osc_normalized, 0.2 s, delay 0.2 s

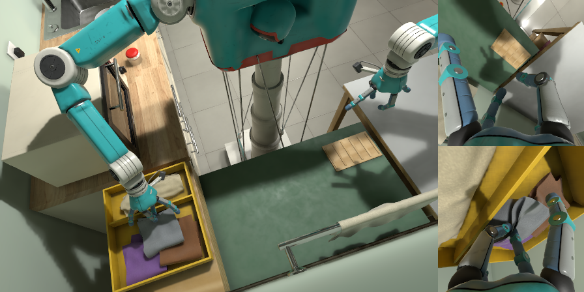R 419 -518 973, 43 -1 -90, 90 -3 43, 0, tips 0 -8 125, 75 0 122, 0 3 127, -75 0 122. L 297 241 1071, 4 1 -100, -100 -2 -4, 28, tips 0 21 123, 96 0 109, 0 -21 123, -93 0 112. Base. Camera 676 -258 1773, -48 0 -88, 25 96 -14

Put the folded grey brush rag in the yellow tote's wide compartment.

[-0.003, -0.001, 0.000, 0.000, 0.000, 0.000, 1.00, 0.000, -0.015, 0.012, 0.000, 0.000, 0.000, 0.000, 0.019, 0.015, 0.000, 0.000, 0.000, 0.000, 0.000, 0.000, 0.000, 0.000, 0.000, 0.56, 0.000, 0.000, 0.000, 0.000, 0.000, 0.000, 0.000, 0.000, 0.000, 0.000, 0.000, 0.000, 0.000, 0.000, 0.000]
